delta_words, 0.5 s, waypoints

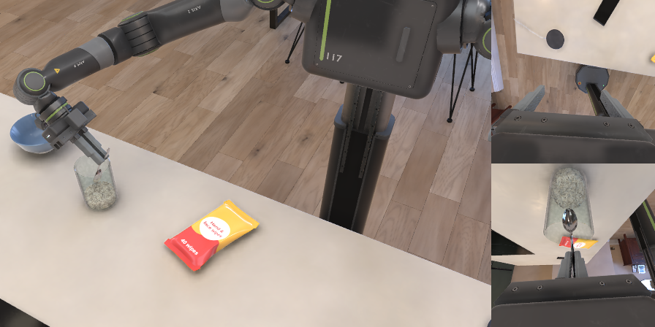R -315 812 840, 66 67 -34, 43 4 90, 6. L 487 582 646, 0 100 0, -92 0 39, 110. Camera 965, 1 70 71, 100 -1 0

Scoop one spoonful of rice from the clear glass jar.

R left 14 down 34 away 3 tipnear 3 cw 5 tipright 10 close 3 L right 0 tipaway 0
